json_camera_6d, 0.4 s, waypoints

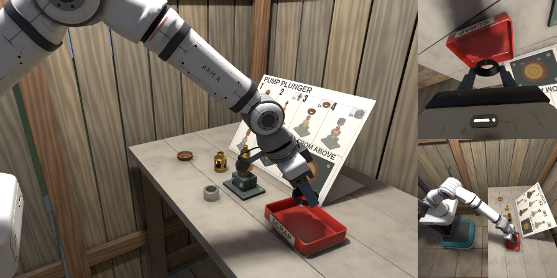R 217 120 648, 52 76 40, -14 -39 91, 55. Camera 463, -1 -92 -39
{"arm": {"position": [0.217, 0.120, 0.648], "rotation": [-0.845, 0.527, 0.092, -0.144, -0.389, 0.910], "gripper": 0.055}}

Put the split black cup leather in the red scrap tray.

{"arm": {"position": [0.219, 0.133, 0.650], "rotation": [-0.846, 0.524, 0.098, -0.135, -0.388, 0.912], "gripper": 0.044}}
